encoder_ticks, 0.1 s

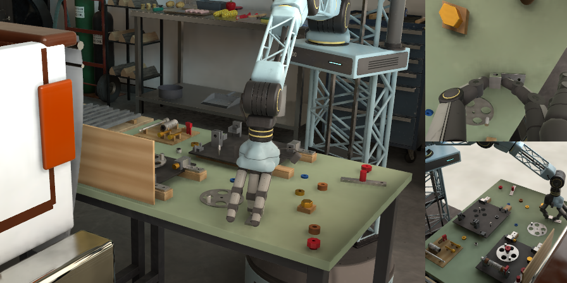R joints -30 73 6 49 -7 58 3, 822 488 29, 0 0 -100, 84 54 0, 25, tips 0 -26 176, 30 125 156, 0 22 178, -30 125 157. Torso joints 572. Base. Camera 1804 1549 674, -59 -75 -32, -79 61 2
1706,2883,2121,2603,1966,2707,2081,25,0,-26,176,30,125,156,0,22,178,-30,125,157,572,0,0,2048

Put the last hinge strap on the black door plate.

1706,2885,2121,2601,1966,2709,2081,22,0,-27,176,30,125,156,0,17,178,-30,126,156,572,0,0,2048
